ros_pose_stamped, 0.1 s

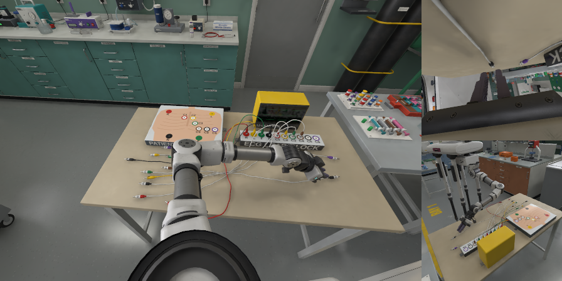R 514 -552 867, -14 -81 -56, 99 -16 -2, 17. Base. Camera 247 -17 1475, 66 -15 -74, -22 -98 0
pose: {position: {x: 0.5141, y: -0.5522, z: 0.8666}, orientation: {x: 0.670, y: 0.577, z: -0.360, w: 0.298}}
gripper: {position: 0.0171}
base: {forward: 0.0000, left: 0.0000, turn_left: 0.000}

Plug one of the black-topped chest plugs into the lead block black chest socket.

pose: {position: {x: 0.5118, y: -0.5661, z: 0.8637}, orientation: {x: 0.668, y: 0.582, z: -0.355, w: 0.298}}
